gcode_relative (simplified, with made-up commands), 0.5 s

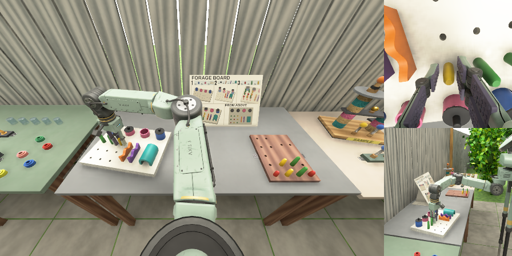R 687 361 51, 0 0 -100, 34 94 0, 29. Base. Head 0 42. Camera 239 0 553, 74 0 -67, 0 -100 0

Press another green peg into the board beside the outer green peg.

G91 G1 X0.2 Y-2.3 Z49.9
